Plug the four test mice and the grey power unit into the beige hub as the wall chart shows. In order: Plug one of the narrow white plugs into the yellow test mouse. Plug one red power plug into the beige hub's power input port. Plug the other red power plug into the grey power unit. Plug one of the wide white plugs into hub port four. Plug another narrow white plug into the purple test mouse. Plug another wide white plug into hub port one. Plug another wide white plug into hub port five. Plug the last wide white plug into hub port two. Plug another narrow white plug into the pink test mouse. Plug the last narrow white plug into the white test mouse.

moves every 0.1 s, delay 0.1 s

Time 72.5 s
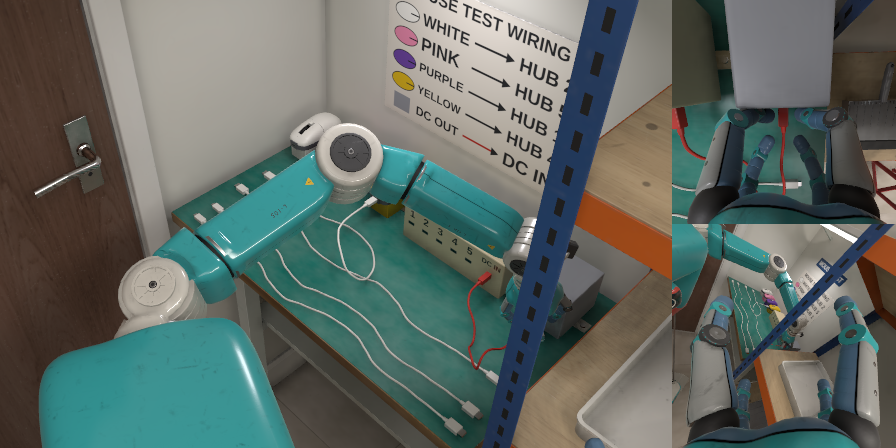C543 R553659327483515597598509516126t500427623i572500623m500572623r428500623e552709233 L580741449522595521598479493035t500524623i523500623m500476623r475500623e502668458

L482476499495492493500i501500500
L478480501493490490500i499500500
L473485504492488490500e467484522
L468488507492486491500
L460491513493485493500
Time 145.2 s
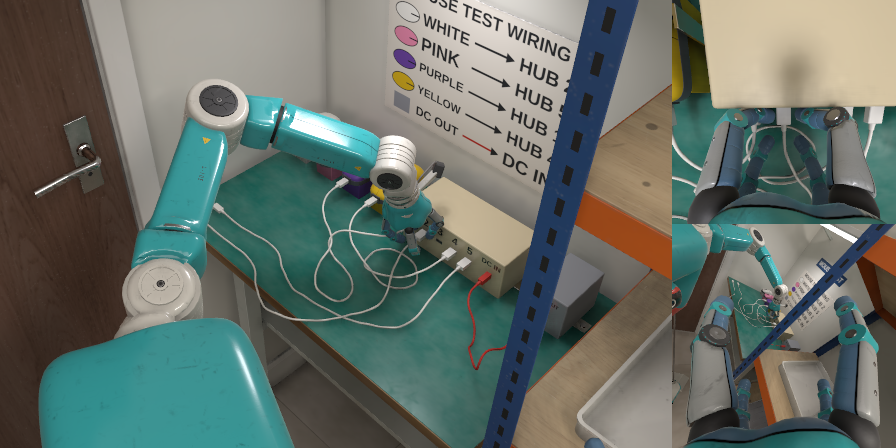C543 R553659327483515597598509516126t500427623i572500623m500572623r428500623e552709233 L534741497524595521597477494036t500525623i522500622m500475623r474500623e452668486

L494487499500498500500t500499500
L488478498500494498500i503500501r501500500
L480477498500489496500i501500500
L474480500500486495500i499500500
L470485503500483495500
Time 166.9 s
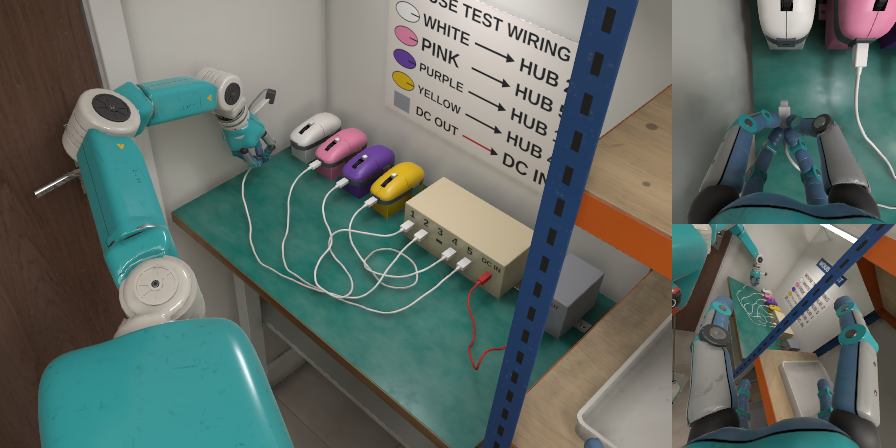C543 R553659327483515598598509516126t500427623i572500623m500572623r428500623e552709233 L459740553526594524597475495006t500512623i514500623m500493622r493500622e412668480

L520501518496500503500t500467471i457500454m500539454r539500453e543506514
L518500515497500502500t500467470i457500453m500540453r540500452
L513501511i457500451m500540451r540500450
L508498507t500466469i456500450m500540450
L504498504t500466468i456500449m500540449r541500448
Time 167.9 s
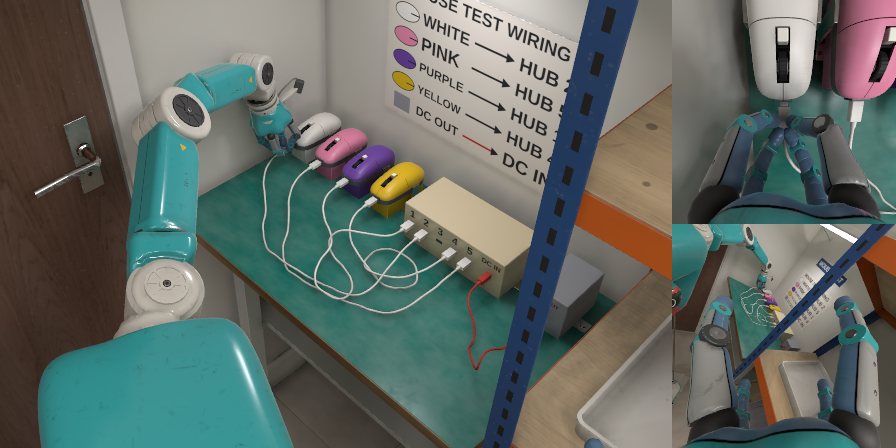C543 R553659326483515598598509515126t500427623i572500623m500572623r428500623e552709233 L470741563521596518598480495006t500512622i514500623m500493622r493500622e436672487

hold
L504500503
L505500504
L506499505502500500500
L507499506503500501500
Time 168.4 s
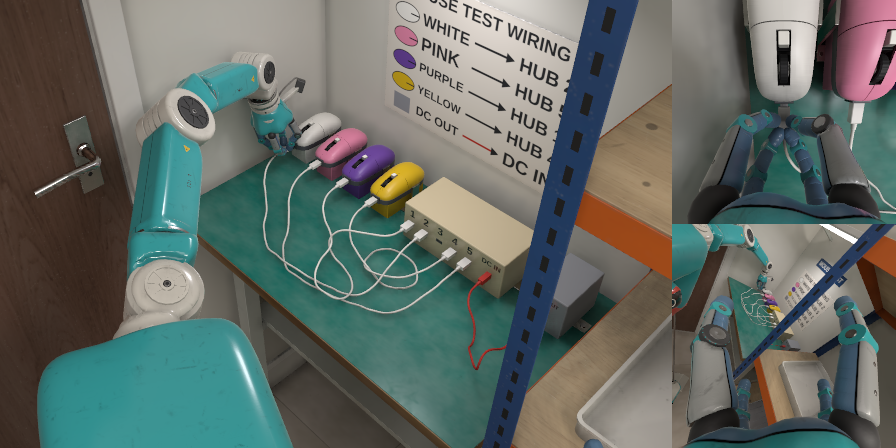C543 R553659326483515598598509516126t500427623i572500623m500572623r428500623e552709233 L471740563520596517598480495006t500512622i514500623m500493622r493500622e437673487

L506500505501500499500
L504499503499500497500
L503500502
L502500501
L501499499
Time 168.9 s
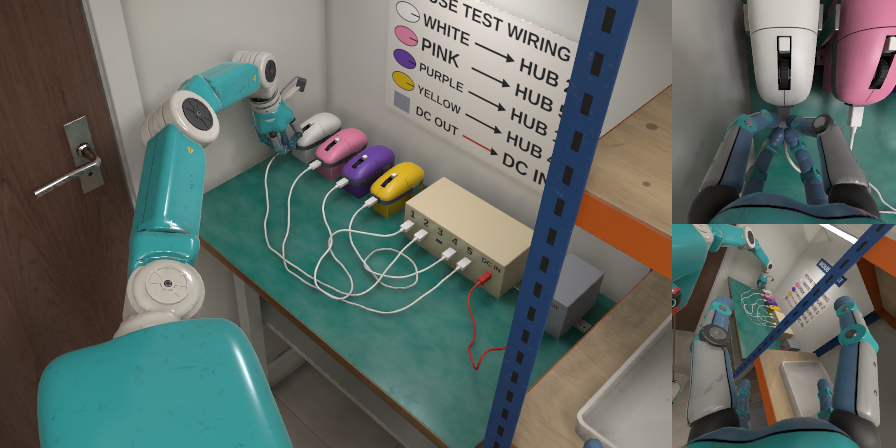C543 R553659326483515598598509516126t500427623i572500623m500572623r428500623e552709233 L471740564521596517598480495006t500512622i514500623m500493622r493500622e438674488

L499499498
hold
hold
L500499499t500466468i456500448m500540448r540500448
L500499500t500474478i463500464m500533465r533500465
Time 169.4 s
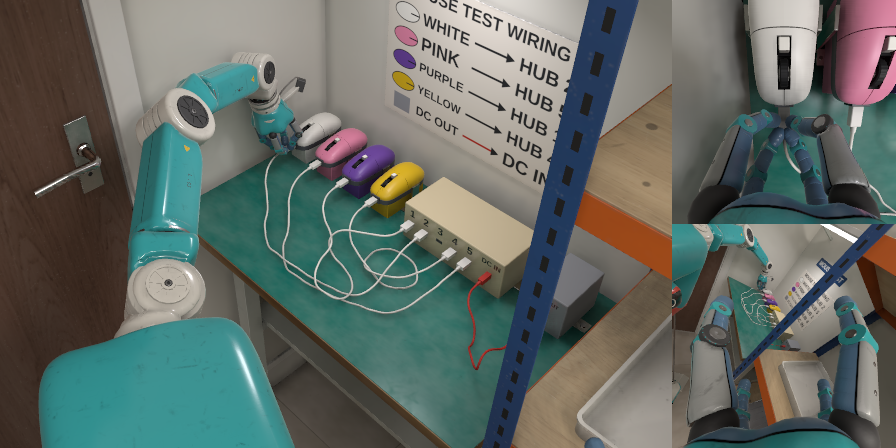C543 R553659327483515597598509516126t500427623i572500623m500572623r428500623e552709233 L471741564522596518598479495005t500512622i514500623m500493622r493500622e437673487

L500499499t500494494i485500489m500509491r509500491
L499499498t500510500i507500499m500486500r486500500
Lt500513502i511500501m500482502r482500502
L498498498t500514503i512500501m500480503r481500503
Lt500506501i507500501m500490502r490500502
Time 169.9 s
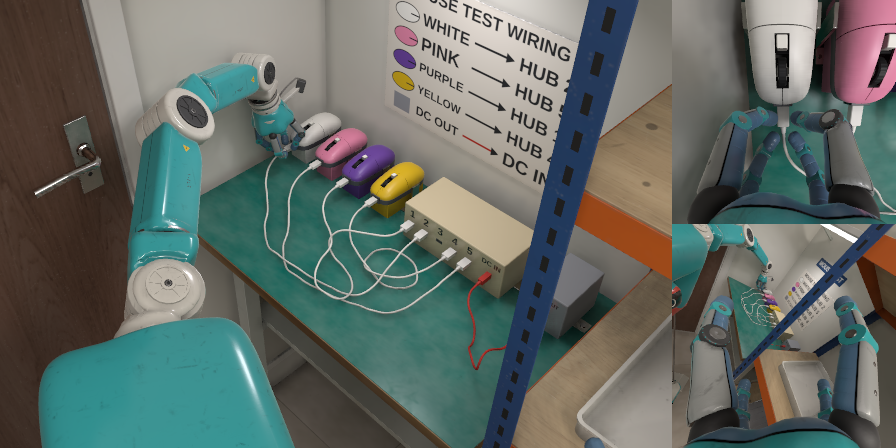C543 R553659327483515597598509516126t500427623i572500623m500572623r428500623e552709233 L471741563522596518598479495027t500521623i520500623m500481622r481500622e436673487

L499499500t500501500i502500500m500498500r497500500
L499497499m500501500r501500500
L495487495502500501500t500499500
L490477491504499503500m500501500
L484472485507498505500
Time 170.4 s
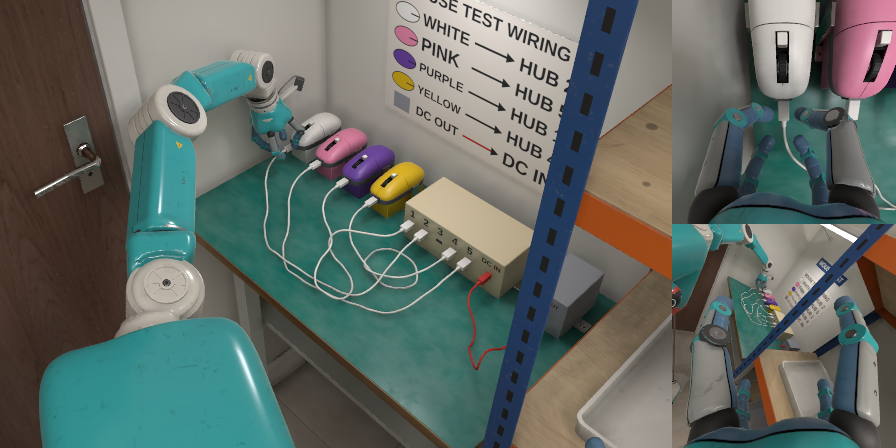C543 R553659327483515597598509516126t500427623i572500623m500572623r428500623e552709233 L470737562520596520598480495036t500524623i525500623m500475623r476500623e434671487

L481473479511498507500
L484473470511498506500
L490471462510498505500
L498472456507499504500
L505474454504499502500
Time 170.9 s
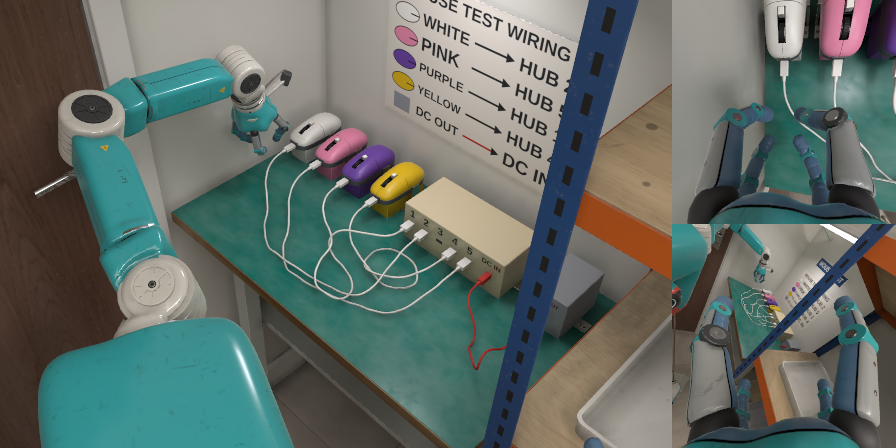C543 R553659327483515597598509516126t500427623i572500623m500572623r428500623e552709233 L462723547510592537600491496035t500524623i525500623m500476623r476500623e408667478

L508477454e482506490
L510480456499500500500e486506492
L510484464498501499500e493503496
L507488473e497501498
L504493485
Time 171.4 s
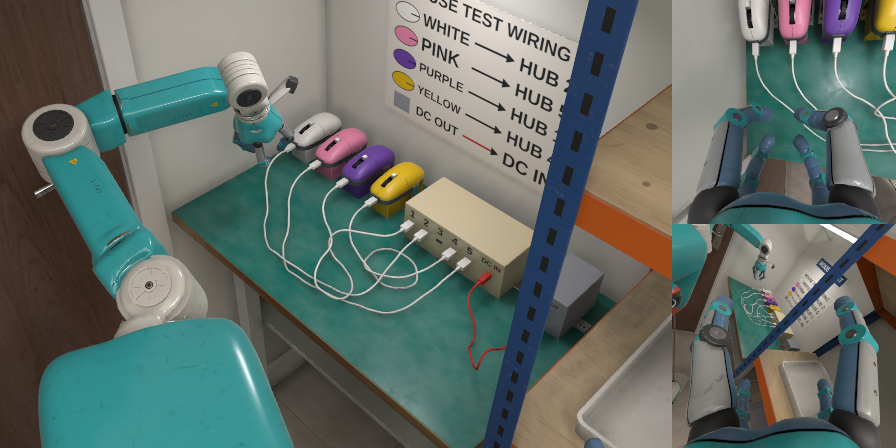C543 R553659327483515597598509516126t500427623i572500623m500572623r428500623e552709233 L467712525509592539600491496035t500524623i524500623m500476623r476500623e398670472

hold
L500499499
hold
hold
hold
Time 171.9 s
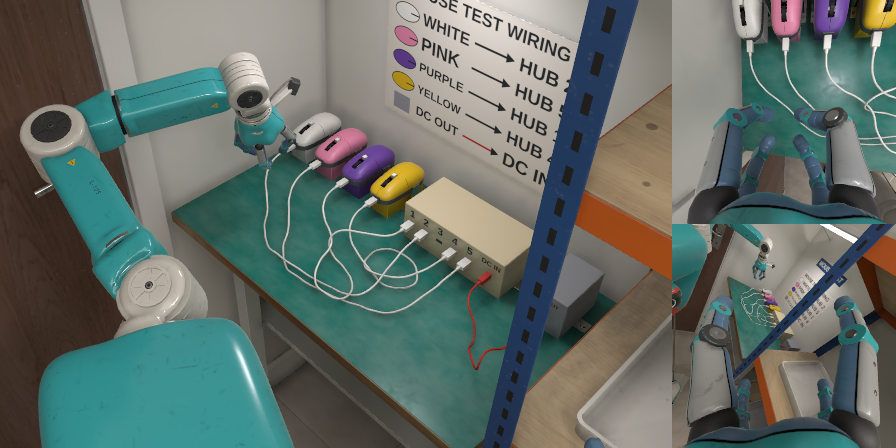C543 R553659327483515597598509516126t500427623i572500623m500572623r428500623e552709233 L468711522509592538600492496035t500524623i524500623m500476623r476500623e397670472

hold
hold
hold
hold
hold
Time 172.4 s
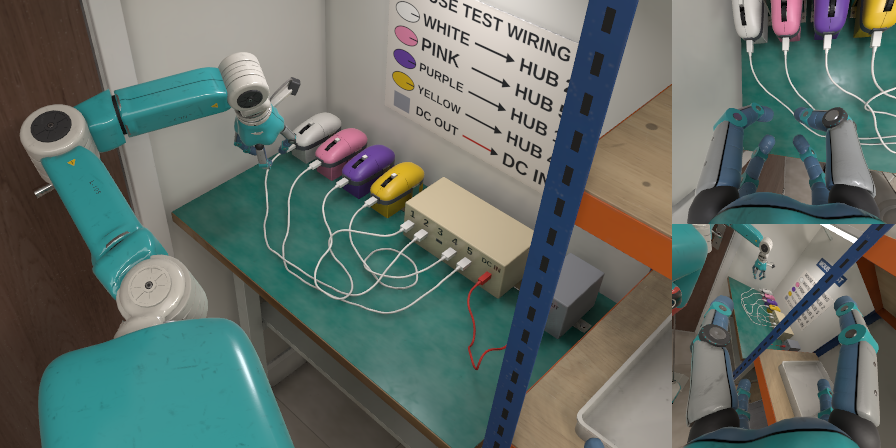C543 R553659327483515597598509516126t500427623i572500623m500572623r428500623e552709233 L468711522509592538600492496035t500524623i524500623m500476623r476500623e397670472

done
